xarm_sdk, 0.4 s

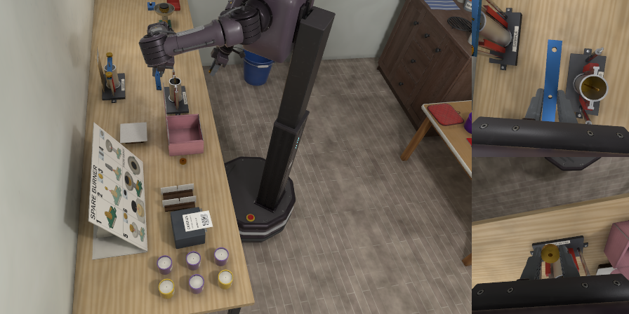R 330 -33 963, 31 23 -92, -56 83 2, 28. L 511 156 989, 33 -9 -94, -74 -65 -19, 22. Base. Camera -377 1257 2105, 24 -59 -77, -88 -47 9
right.set_servo_cartesian([330.3, -33.3, 963.3, 178.7, 22.9, -146.3])
right.set_gripper_position(219)
left.set_servo_cartesian([511.5, 155.7, 989.3, -168.4, -16.4, -52.1])
left.set_gripper_position(167)
base.move(0.0, 0.0, 0.0)

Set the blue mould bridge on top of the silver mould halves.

right.set_servo_cartesian([330.9, -34.1, 963.1, 178.6, 22.9, -146.3])
right.set_gripper_position(143)
left.set_servo_cartesian([491.7, 116.9, 985.5, -179.9, -12.2, -50.3])
left.set_gripper_position(0)
